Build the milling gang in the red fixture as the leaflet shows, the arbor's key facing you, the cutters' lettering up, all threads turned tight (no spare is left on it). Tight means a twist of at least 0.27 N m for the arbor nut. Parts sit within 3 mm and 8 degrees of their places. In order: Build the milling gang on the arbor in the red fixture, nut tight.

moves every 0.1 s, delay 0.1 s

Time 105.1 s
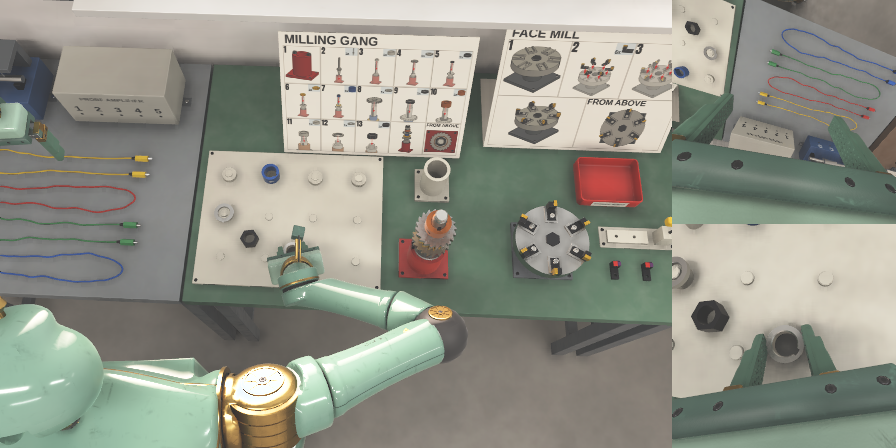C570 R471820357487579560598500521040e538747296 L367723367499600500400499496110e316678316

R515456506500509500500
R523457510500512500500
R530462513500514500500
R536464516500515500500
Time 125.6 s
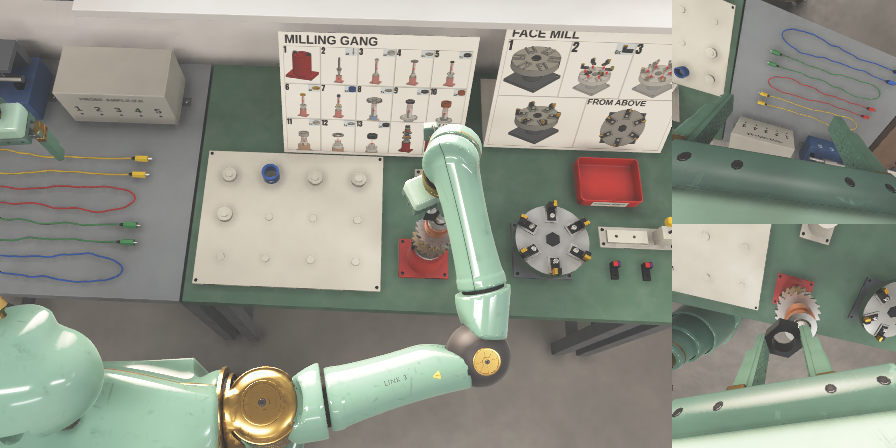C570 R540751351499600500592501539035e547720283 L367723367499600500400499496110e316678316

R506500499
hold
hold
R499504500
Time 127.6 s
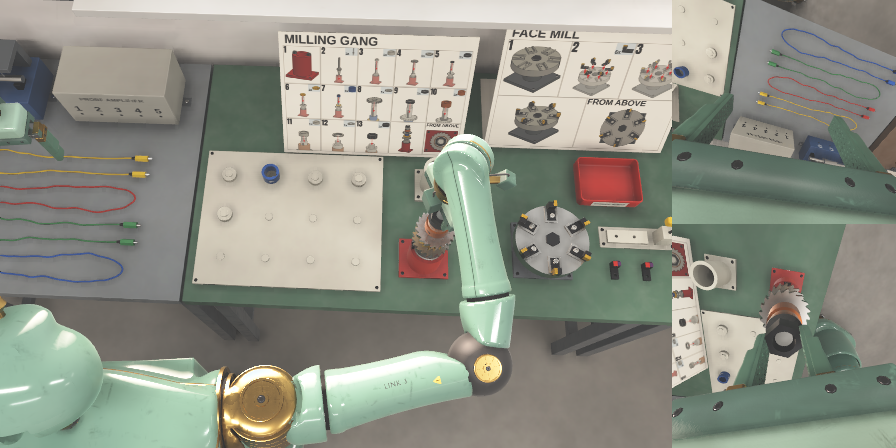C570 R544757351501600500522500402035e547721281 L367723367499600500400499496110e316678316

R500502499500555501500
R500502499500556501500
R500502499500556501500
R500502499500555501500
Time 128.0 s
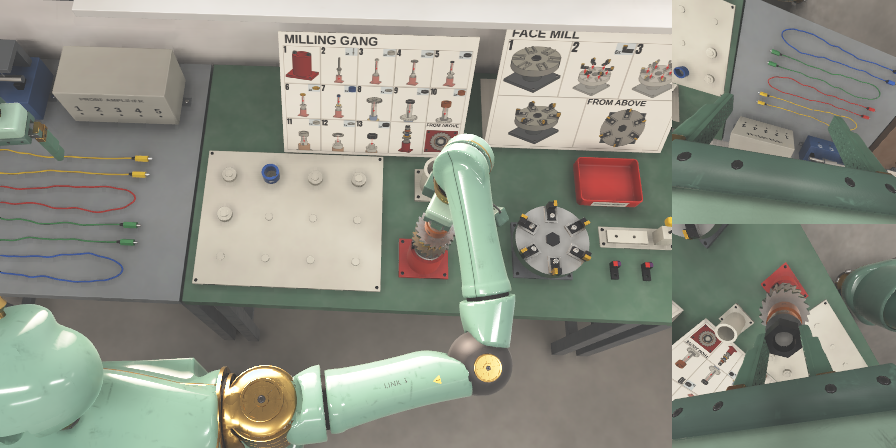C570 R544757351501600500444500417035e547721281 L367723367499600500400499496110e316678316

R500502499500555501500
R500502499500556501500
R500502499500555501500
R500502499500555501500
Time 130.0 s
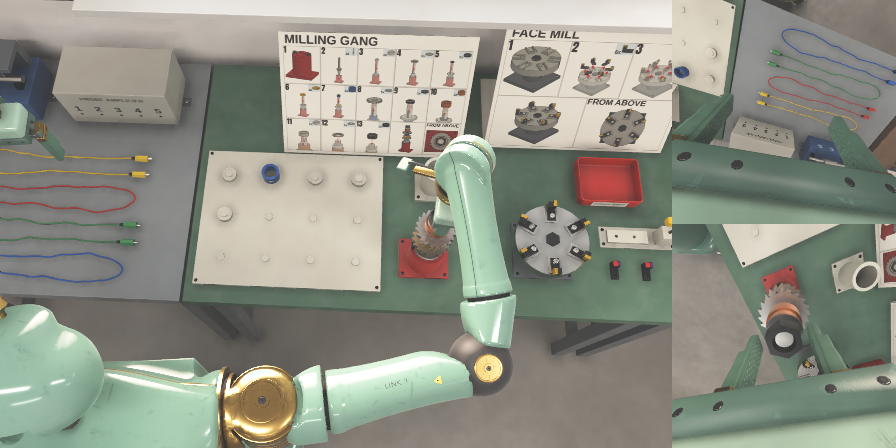C570 R544757350500600499520501598052e547721281 L367723367499600500400499496110e316678316

R500500500501478499500
R500499499500458499500
R500499499500448499500
R499500500500446500500
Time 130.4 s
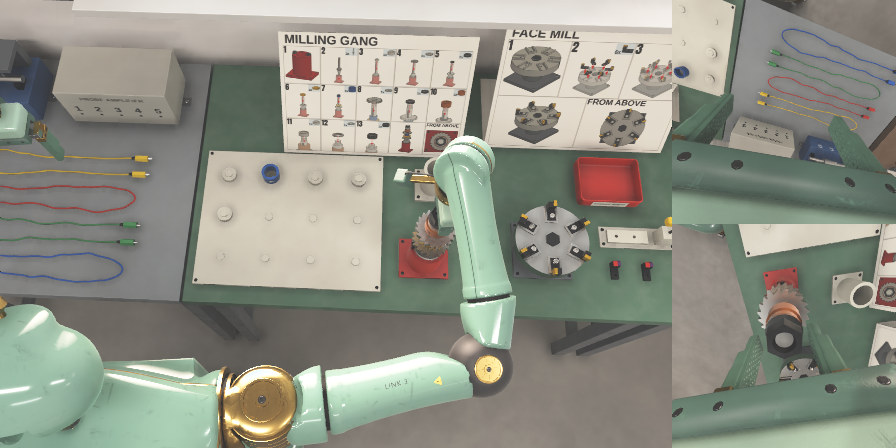C570 R544757350500600500488500599052e547721280 L367723367499600500400499496110e316678316

R499500500500446500500
R500499500500446499500
R500500499500446499500
R500499499500446499500
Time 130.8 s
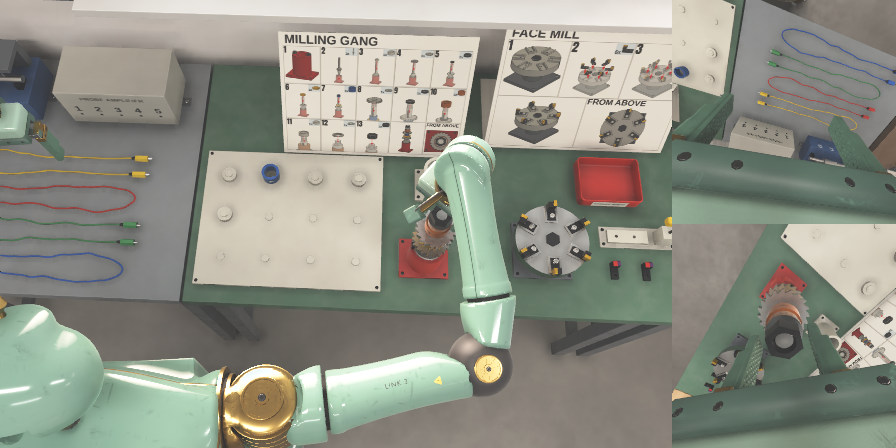C570 R544757351500600500420500560052e547721281 L367723367499600500400499496110e316678316

R500500499500446499500
R500500500500446499500
R500500500500446500500
R500499500500446500500
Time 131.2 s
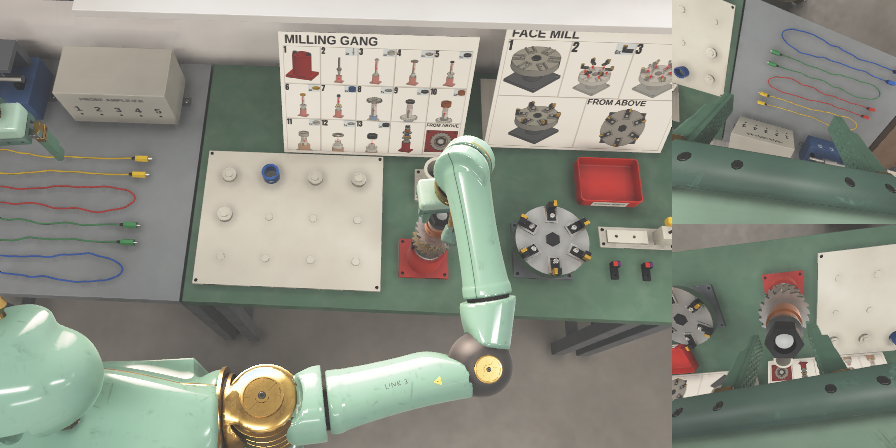C570 R544758350500600500401500484052e547721281 L367723367499600500400499496110e316678316

R500499499500446499500
R500500499501446499500
R500500499501446499500
R500499500500446499500
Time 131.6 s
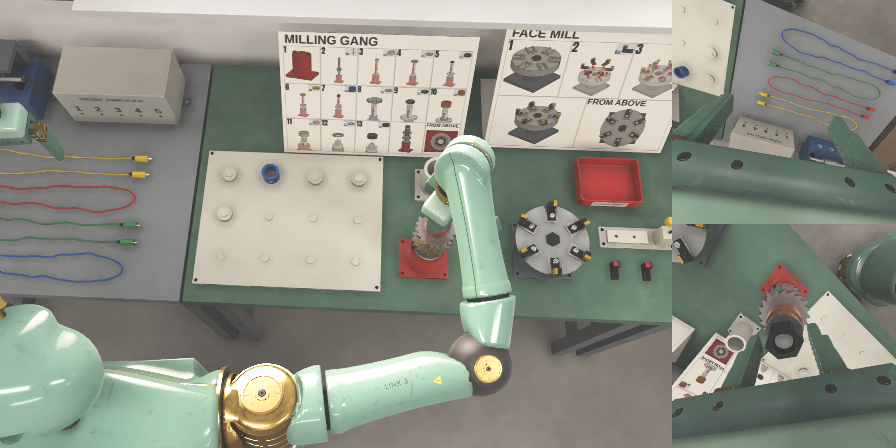C570 R544757350500600500444500417052e547721281 L367723367499600500400499496110e316678316

R500499500500446499500
R499500500500446500500
R499500499500446499500
R500500499500446499500
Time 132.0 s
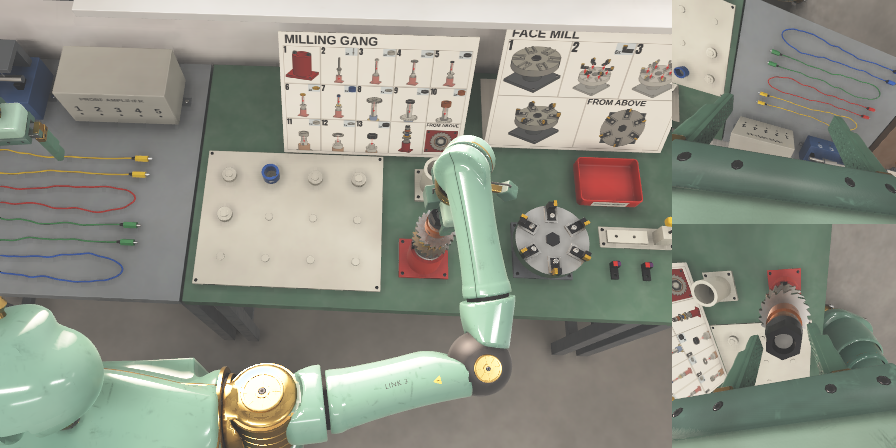C570 R544757351500600500521500402052e547722281 L367723367499600500400499496110e316678316

R500499499501446499500
R500499500501446500500
R500499500500446500500
R500500500500446499500
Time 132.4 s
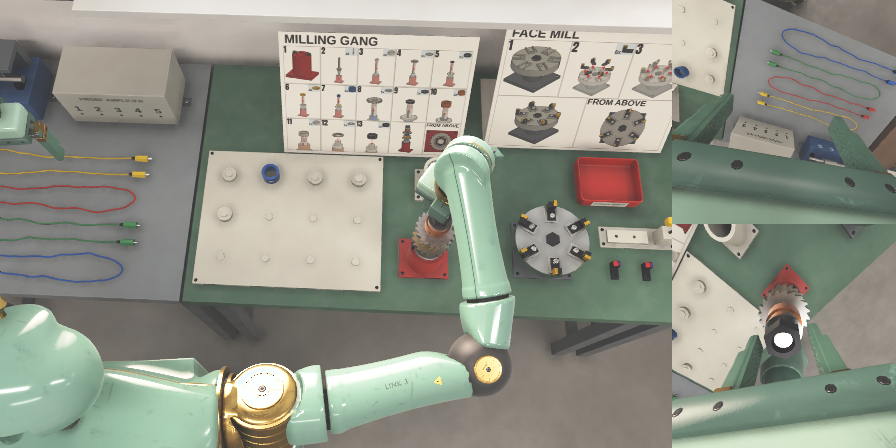C570 R544757350500600500585500447052e547722281 L367723367499600500400499496110e316678316

R500500499500447499500e501498498
R500499499500450499500
R500499499501468500500
hold
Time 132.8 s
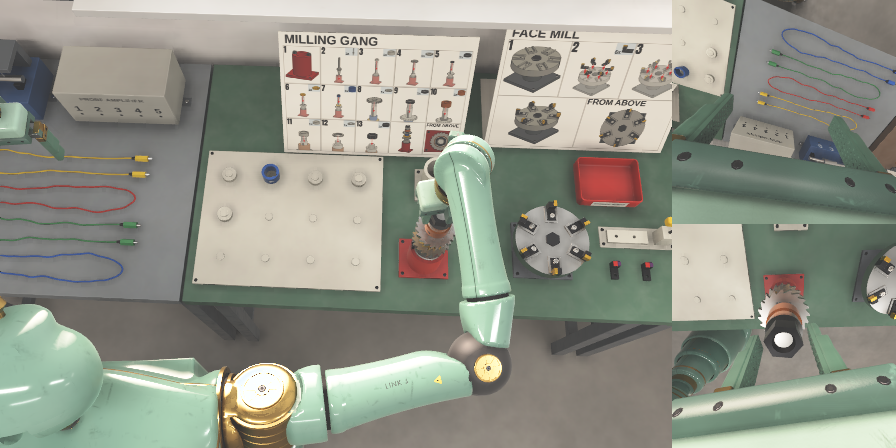C570 R544757350500600500597500522052e547722281 L367723367499600500400499496110e316677316

R500499500500499500500
R500499500500500500460
R500500500500500500460
R500500499500501500460
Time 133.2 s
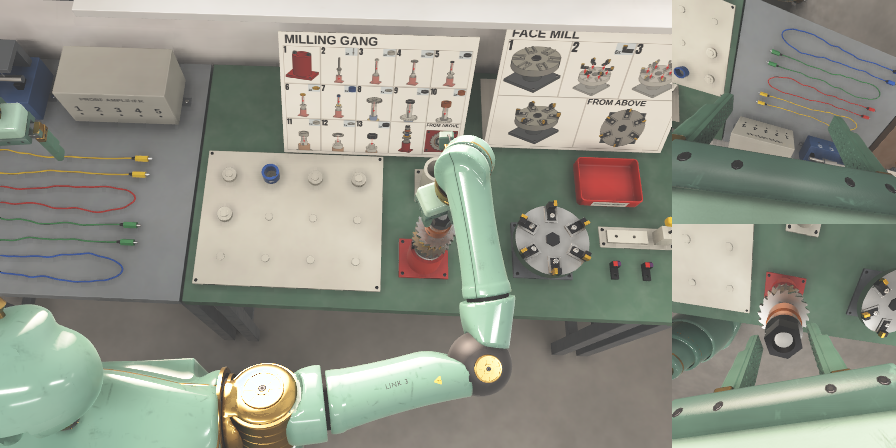C570 R544757351500600500594500533048e547722281 L367723367499600500400499496110e316678316

R500500499500501500490
R500500499500504500490
R500500499500522500490
R500500500500542500500
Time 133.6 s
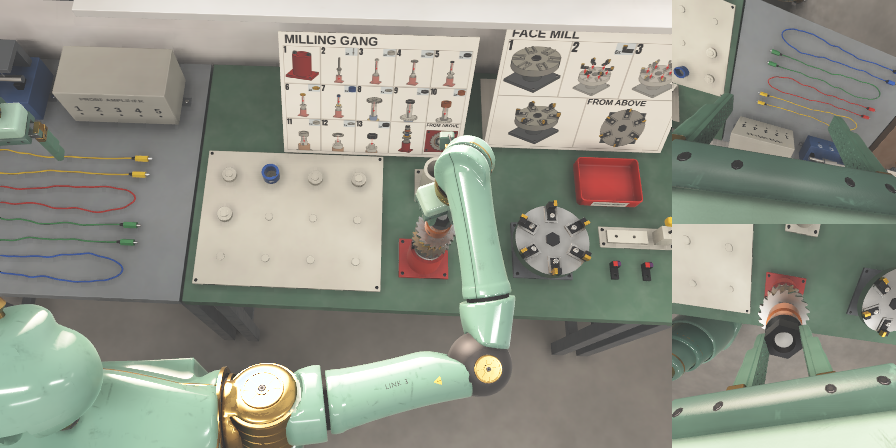C570 R544757350500600500595500530035e547722281 L367723367499600500400499496110e316678316

R500500500500552501500
R500500500500554501500
R500500499500554501500
R500500499500554501500
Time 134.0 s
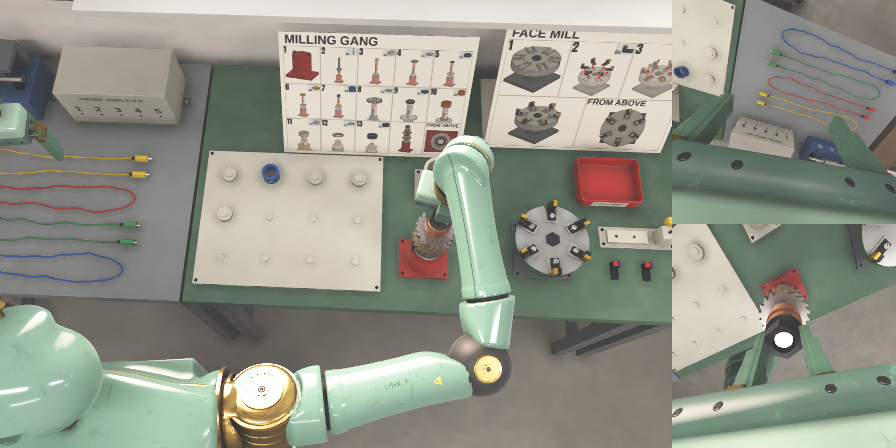C570 R544757350501600500592499462035e547722281 L367723367499600500400499496110e316678316

R500500499500554502500
R500500499500554502500
R501500499500554502500
R501500499500554501500
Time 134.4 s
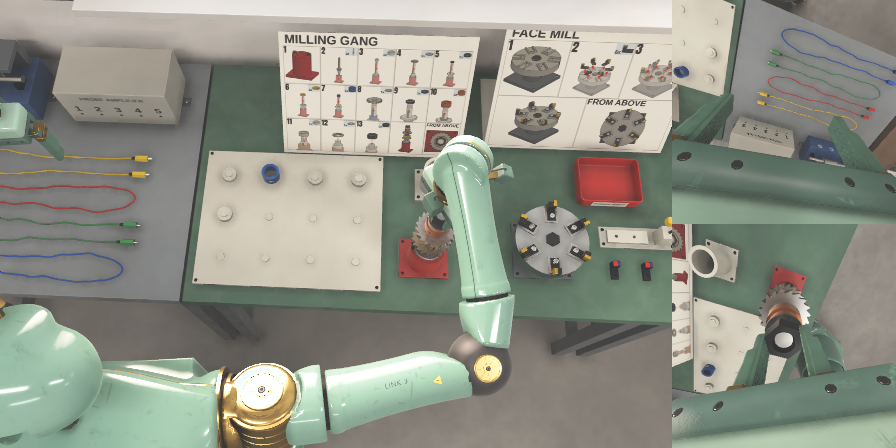C570 R544757351501600500536500407035e547722281 L367723367499600500400499496110e316678316

R501500499500554501500
R501500499500554501500
R501500499501554501500
R501500499501554501500
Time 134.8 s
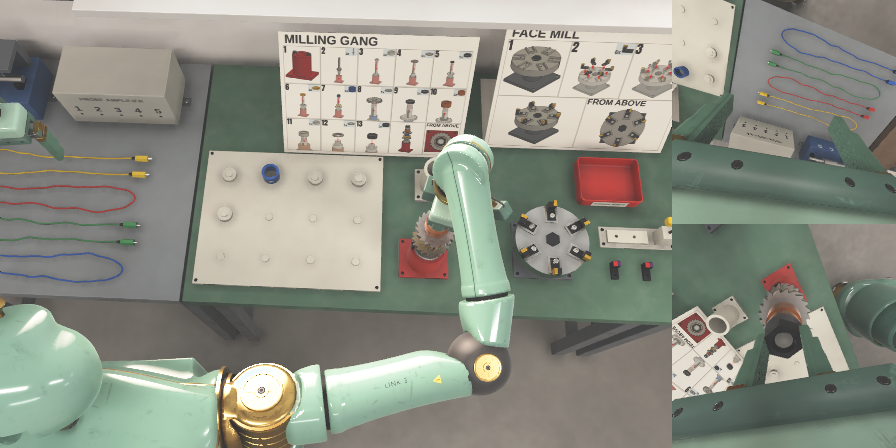C570 R544758351501600500458500409035e547721281 L367723367499600500400499496110e316678316

R501500499500554501500
R501500499500555501500
R501499498500555501500
R500499498500554501500
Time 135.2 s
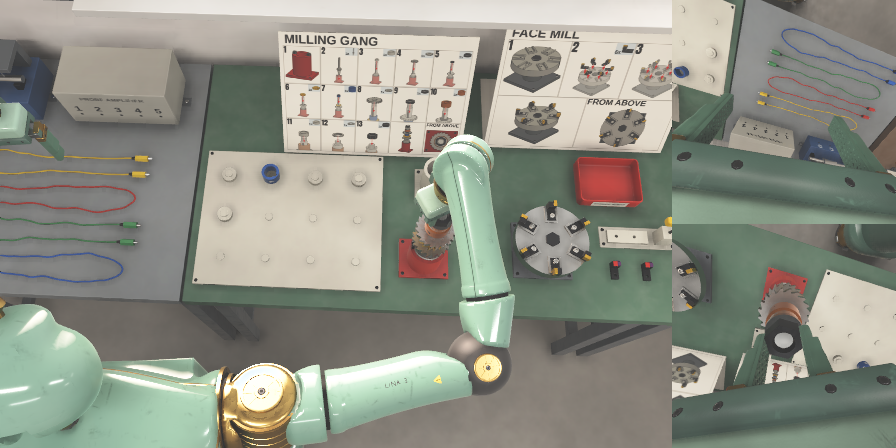C570 R544758351500600500405500468035e547721281 L367723367499600500400499496110e316678316

R500499498500554501500
R500499498500554501500
R500499498500554501500
R500499499500553502500
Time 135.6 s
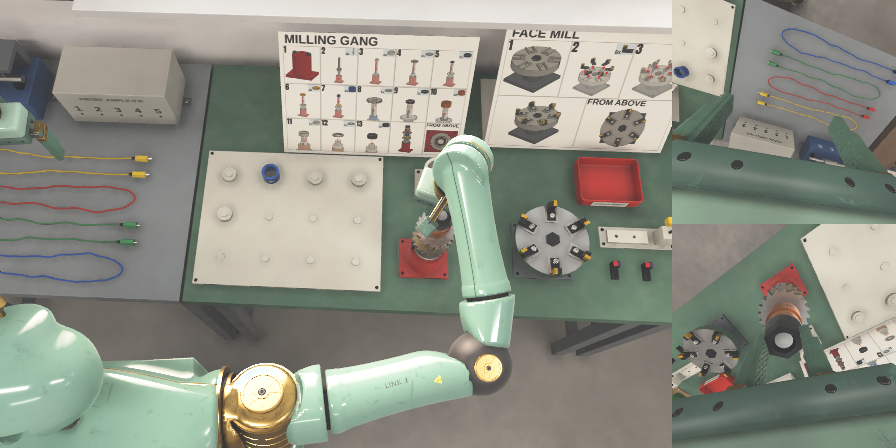C570 R544758351501600500411501546035e547721281 L367723367499600500400499496110e316678316

R500499499501554502500
R500499499501554501500
R500499499501554501500
R500499499501551501500
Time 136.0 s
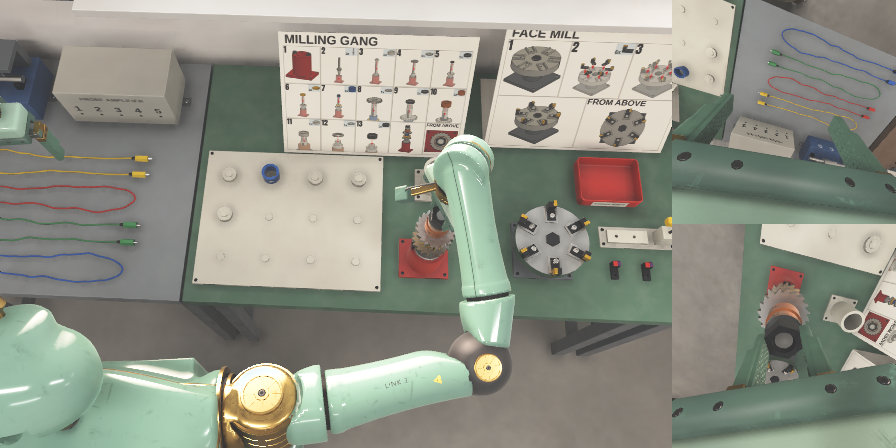C570 R544758351501600499471501596035e547721281 L367723367499600500400499496110e316678316

R500499499501532501500
hold
hold
hold
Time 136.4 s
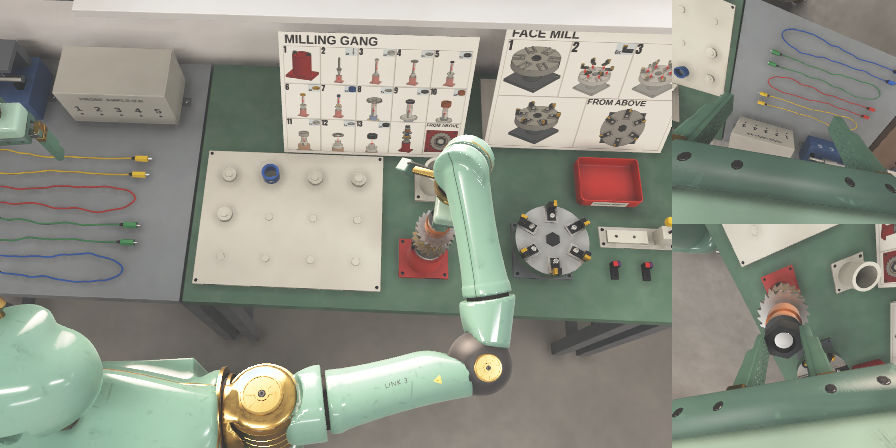C570 R544758351500600499519500598035e547721281 L367723367499600500400499496110e316678316

R500499499501500500517
hold
hold
hold
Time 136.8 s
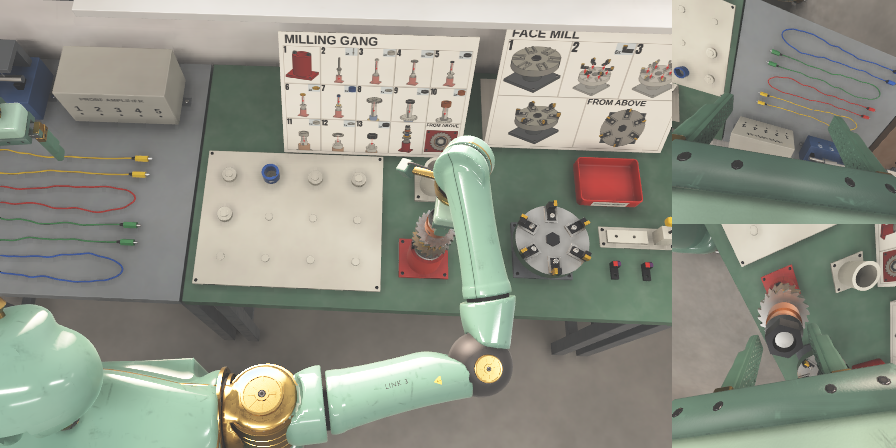C570 R545758350500600500519500598052e547721281 L367723367499600500400499496110e316678316

R499500500500488500500
R499500500500467500500
R500499500500451500500
R500499499500447499500
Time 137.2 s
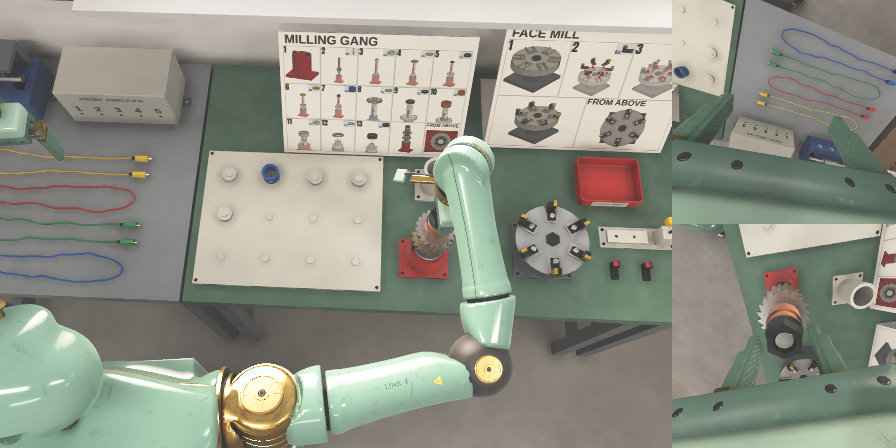C570 R544758350500600500487500599052e547721281 L367723367499600500400499496110e316678316

R500500499500446499500
R500500499500446499500
R500499500500446500500
R500499500500446500500
